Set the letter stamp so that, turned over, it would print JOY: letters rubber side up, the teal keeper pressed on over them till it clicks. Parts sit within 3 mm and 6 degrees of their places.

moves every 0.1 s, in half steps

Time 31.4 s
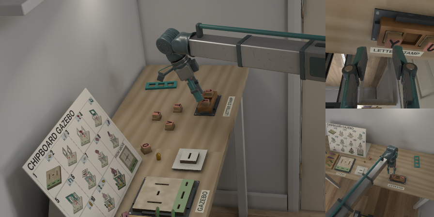C529 R504728680537593500500500600038e505675669

R427486407498410501500
R431496411498408501500
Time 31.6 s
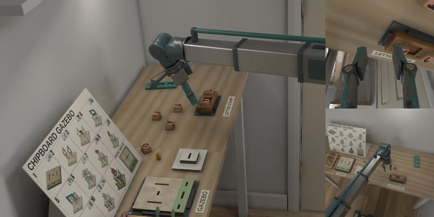C529 R498727672535593509473501596038e500674657

R435500414498408501500
R437500417498408501500
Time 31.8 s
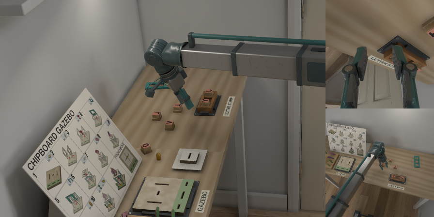C529 R493727664531593518448501586038e497674645

R438500419498406501500
R436500420498406501500
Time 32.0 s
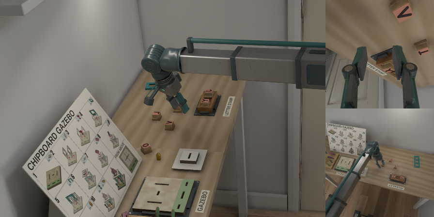C529 R487727657525593525427501568038e496673635

R436500420501406502500
R437500417499408503500
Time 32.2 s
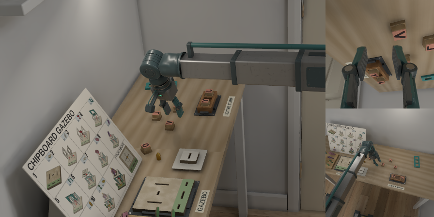C529 R482727650517593531411501545038e495673626

R436500416498408501500
R432502413498406501500
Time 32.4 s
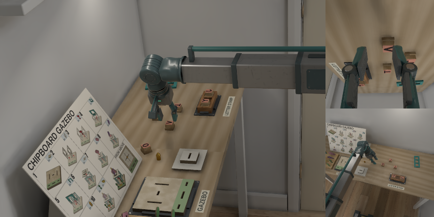C529 R476727643508594534402501520038e495673618

R429504410500408500500
R424514410498410501500
